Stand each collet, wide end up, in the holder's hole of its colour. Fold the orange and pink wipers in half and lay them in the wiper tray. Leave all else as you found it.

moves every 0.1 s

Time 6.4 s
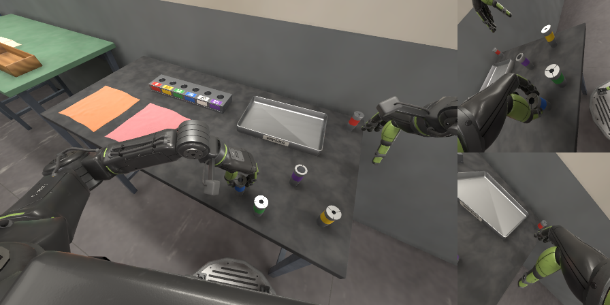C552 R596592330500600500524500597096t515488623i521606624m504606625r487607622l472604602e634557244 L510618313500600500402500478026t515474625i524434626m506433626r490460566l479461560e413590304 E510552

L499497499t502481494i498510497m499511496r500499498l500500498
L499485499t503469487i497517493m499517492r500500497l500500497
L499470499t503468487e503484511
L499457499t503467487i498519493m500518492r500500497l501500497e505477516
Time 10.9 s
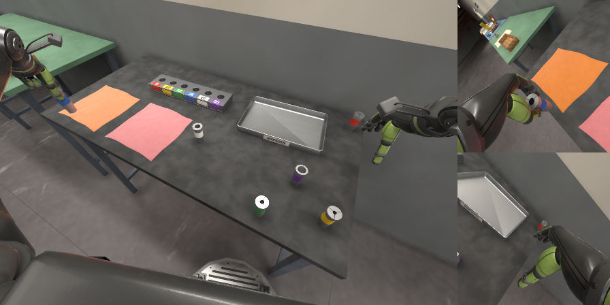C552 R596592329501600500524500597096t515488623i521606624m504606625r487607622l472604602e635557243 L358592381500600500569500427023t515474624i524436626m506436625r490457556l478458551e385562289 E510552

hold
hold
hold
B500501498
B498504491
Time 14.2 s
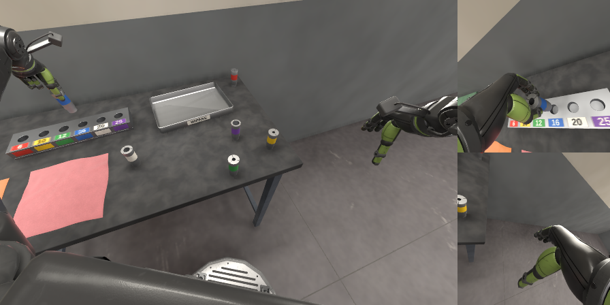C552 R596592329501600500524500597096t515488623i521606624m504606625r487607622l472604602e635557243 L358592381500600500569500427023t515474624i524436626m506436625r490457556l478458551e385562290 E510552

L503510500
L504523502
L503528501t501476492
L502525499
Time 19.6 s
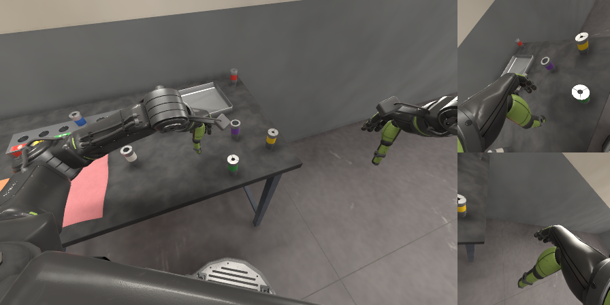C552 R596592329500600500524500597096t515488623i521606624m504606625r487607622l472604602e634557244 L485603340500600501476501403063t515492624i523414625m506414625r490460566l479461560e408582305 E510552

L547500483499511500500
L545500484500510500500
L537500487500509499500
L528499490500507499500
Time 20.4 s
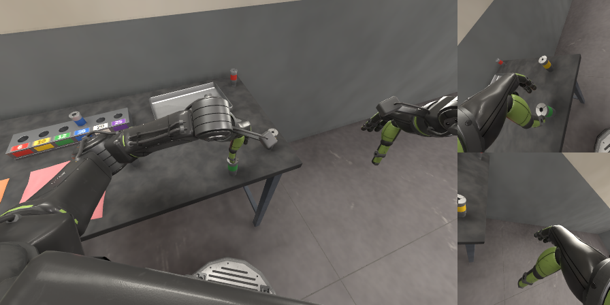C552 R596592329500600500524500597096t515488623i521606624m504606625r487607622l472604602e634557244 L508604332500600500459500409063t515492624i523414625m506414625r490460566l479461560e427585312 E510552

hold
hold
hold
L497500499
hold
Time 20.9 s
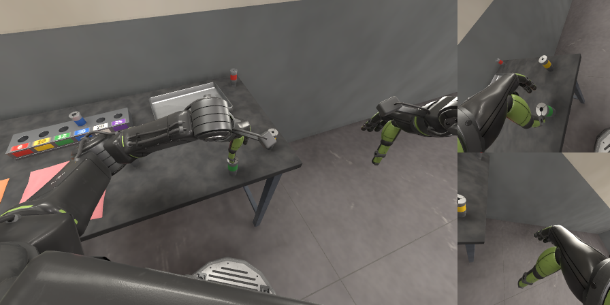C552 R596592329500600500524500597096t515488623i521606624m504606625r487607622l472604602e634557244 L508604332500600500459500409063t515492624i523414625m506414625r490460566l479461560e427585312 E510552

hold
hold
L495506498
L491514498e486503494
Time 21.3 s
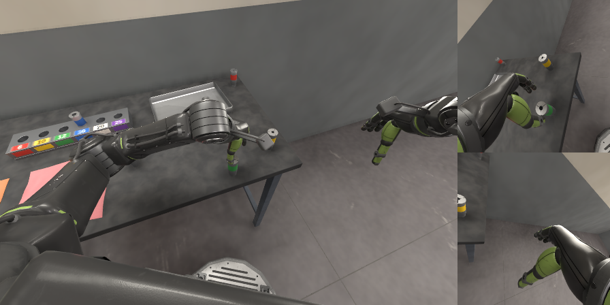C552 R596592329500600500524500597096t515488623i521606624m504606625r487607622l472604602e634557244 L507606332500600500459500409063t515492624i523414625m506414625r490460566l479461560e426586312 E510552

L490521498e485507491
L493523498t500496500i500505500m500505500
L496522498t501490499l500500499
L498518499t500496500
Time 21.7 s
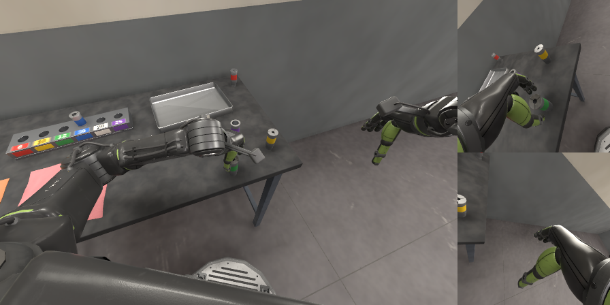C552 R596592329500600500524500597096t515488623i521606624m504606625r487607622l472604602e634557244 L505616331500600500459500409053t515486624i523418625m506418625r490460566l479461560e421590308 E510552

L499511500t500489500i500512500m500512500
L499505499t500489500i500512500m500512500
L499501499i500512500m500512500
Lt500490500i500511500m500511500l500500501
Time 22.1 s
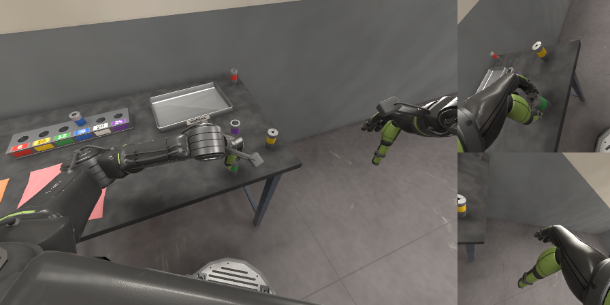C552 R596592329500600500524500597096t515488623i521606624m504606625r487607622l472604602e634557244 L505618331500600500459500409030t515476624i523431625m506431625r490460566l479461559e420591306 E510552

Lt500492500i500505500m500505500
Lt500501500i500501500m500501500
L499497499t501487496i499506498m500507497r500500499l500500498
L499485499t503473490i498514495m500514493r500500497
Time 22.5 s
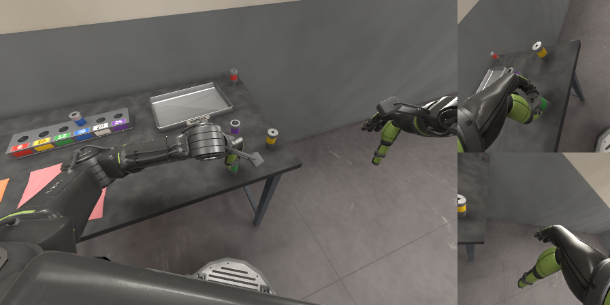C552 R596592329500600500524500597096t515488623i521606624m504606625r487607622l472604602e634557244 L505618331500600499459499409025t515474624i524433625m506433626r490460565l478461559e420591306 E510552

L498469499t504464484i498519493m499518491l501500497
L497455500t504466485r500500497l501499497
L493448501t504464485i497520494m499519492r500500497e504475515
L481451504500497500500i496520493l501499498e493471511
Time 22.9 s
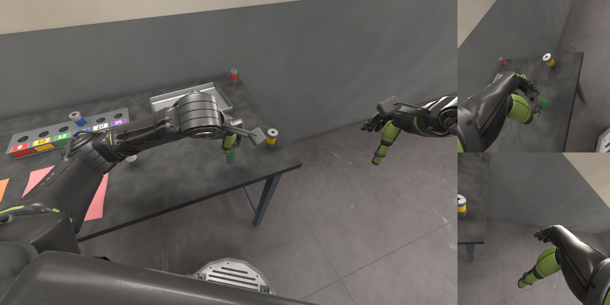C552 R596592329500600500524500597096t515488623i521606624m504606625r487607622l472604602e634557243 L502599332501600500460500408022t516472624i524434625m504435625r490460561l479460556e422584311 E510552

L467460507500493500500r500500497l500500498e477465505
L456475510500490500500t503467486m501517493l500500498e465474494
L449487512500487500500t502469487i498519493m501516493r500499497l500500498e460488484
L447495513500487500500t502470488i498518494m501515494l500499498e460493478
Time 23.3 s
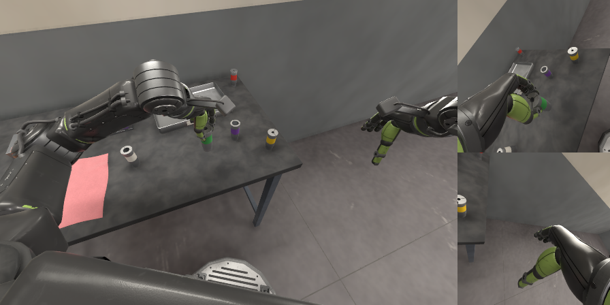C552 R596592329500600500524500597096t515488623i521606624m504606625r487607622l472604602e634557244 L483590337501600500476500403022t516472624i524434625m505435625r490459558l479460553e409573309 E510552

L447498513500487500500t501471489i498517494m501514494r500499498l500499498e461493475
L448498513500487500500t501472490i497516495
L448498513500488501500t501473490m501513494r499499499l500499499
L448498513500488501500t501474490i497515495
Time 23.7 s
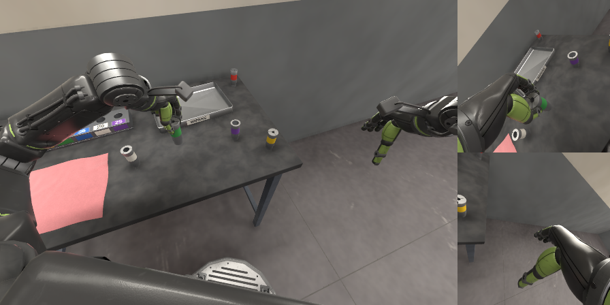C552 R596592329500600500524500597096t515488623i521606624m504606625r487607622l472604602e634557244 L460589343500600500495500400023t516472624i524434625m506435625r490459557l478458551e392570297 E510552

L447499513500487500500t501474491m500513495r500499499
L447499513500487500500t501475491r500498499
L448498513501488500500i497514495m500513495
L448498513501488500500t502475491
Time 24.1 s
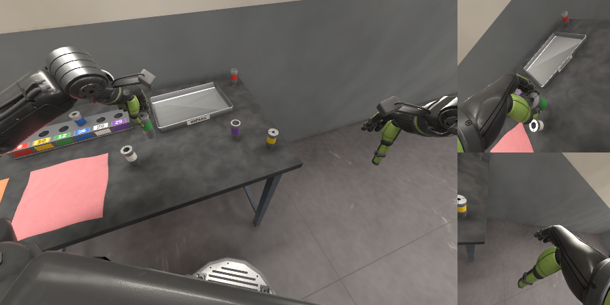C552 R596592329500600500524500597096t515488623i521606624m504606625r487607622l472604602e634557244 L437590349501600500514500401023t515472624i524434625m505435625r490457556l478458551e381565283 E510552

L448498513500488500500
L448498513500487501500
L449498512500487501500t502474490i497515495
L449498512500488500500
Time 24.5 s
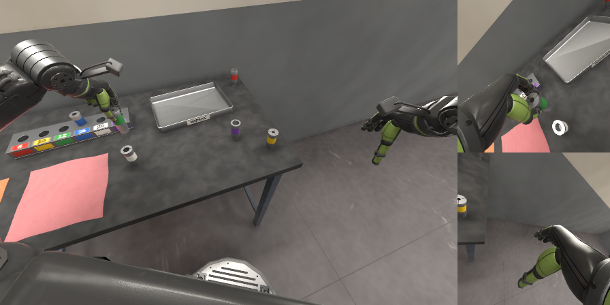C552 R596592330500600500524500597096t515488623i521606624m504606625r487607622l472604602e635557244 L413590356500600499533499405023t515472624i524434625m506435625r490457556l478458551e376559274 E510552

L449498513501488500500
L449498513501487500500t502472490i498516495m500514494
L448497512500487500500t502471489i498517495
L449498512500488501500
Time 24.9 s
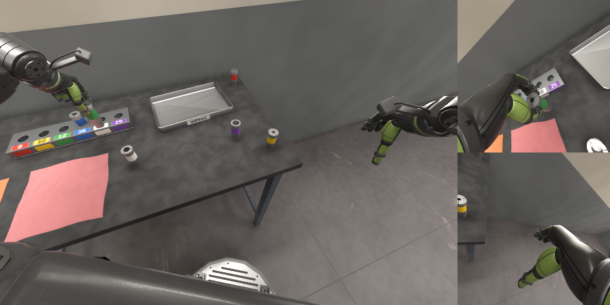C552 R596592330500600500524500597096t515488623i521606624m504606625r487607622l472604602e635557244 L390590362501600499550499414023t515472624i525434625m505435625r490457556l478458551e374557270 E510552

L449498513501488501500
L449498513501487500500t503473490
L450497513500487500500
L450497513500488501500t503474491i496515495m500513495
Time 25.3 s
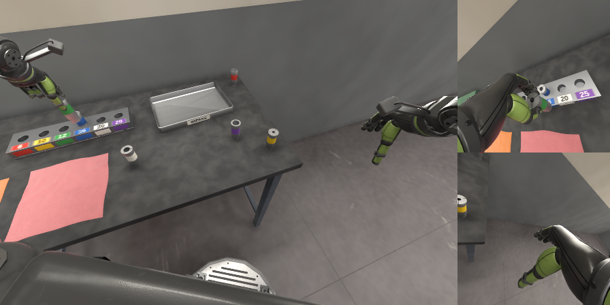C552 R596592330501600500524500597096t515488623i521606624m504606625r487607622l472604602e635557244 L367590368501600499566499425023t515472624i525435626m505435625r490457556l478458551e376559274 E510552

L450499513501488501500
L452503512501487501500t503475491i497515495
L457508511500487501500
L469516508500491501500
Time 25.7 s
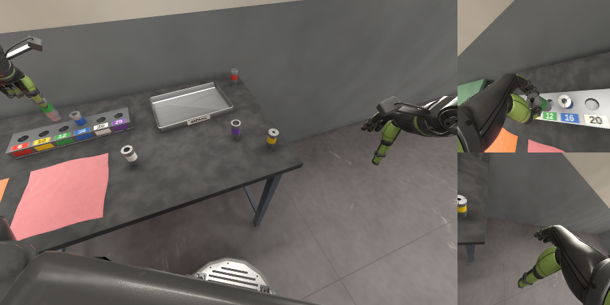C552 R596592329501600500524500597096t515488623i521606624m504606625r487607622l472604602e635557244 L346594373501600500579499438023t515473624i524434626m505435625r490457556l478458551e381562284 E510552

L481523505501496501500
L491525502
L497523500e500504500
L501513500
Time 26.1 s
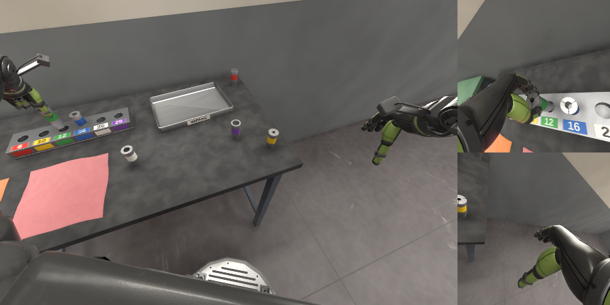C552 R596592329501600500524500597096t515488623i521606624m504606625r487607622l472604602e635557243 L342605374501600500580500440023t515473624i524434626m505435625r490457556l478458551e383564286 E510552

hold
hold
hold
hold
hold
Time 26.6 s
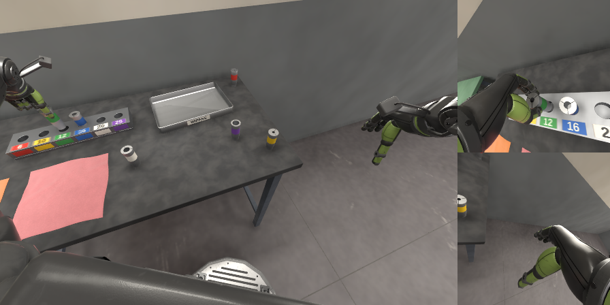C552 R596592329501600500524500597096t515488623i521606624m504606625r487607622l472604602e635557243 L342605374500600500580500440023t515473624i524434626m505435625r490457556l478458551e383565285 E510552

L502496498
hold
L502496498
hold
hold
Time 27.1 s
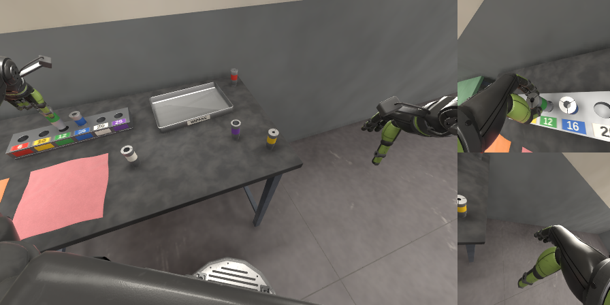C552 R596592329501600500524500597096t515488623i521606624m504606625r487607622l472604602e635557243 L342605374500600500580500440023t515473624i524434626m505435625r490457556l478458551e383564285 E510552

L500501499502500501500
L500505498503500503500
L501510498
L501514499
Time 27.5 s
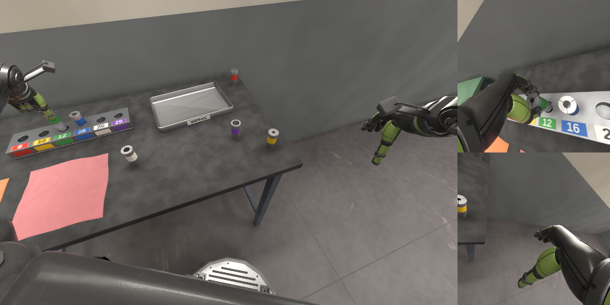C552 R596592329501600500524500597096t515488623i521606624m504606625r487607622l472604602e635557244 L342608374498600503580503440023t515473624i524434626m505435625r490457556l478458551e382566283 E510552

L501516499501500500500
L501515498
L501507499
hold
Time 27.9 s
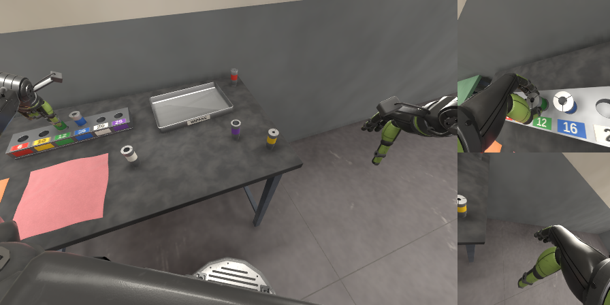C552 R596592329501600500524500597096t515488623i521606624m504606625r487607622l472604602e635557243 L342615374498600503580504440023t515473624i524434626m505435625r490457556l478458551e382568282 E510552

Lm501511495
L502497498
hold
hold
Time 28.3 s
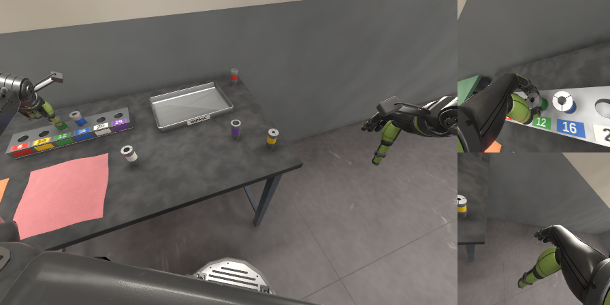C552 R596592329501600500524500597096t515488623i521606624m504606625r487607622l472604602e635557243 L342615374498600503580504440023t515473624i525434626m506435625r490457556l478458551e382568282 E510552

L500498499t502481494i497512496m500509497
L500499499t500494499i499504499m500503499
L501497499t500501500i500499500m500499500
L502493498t500503500i500497500m500497500
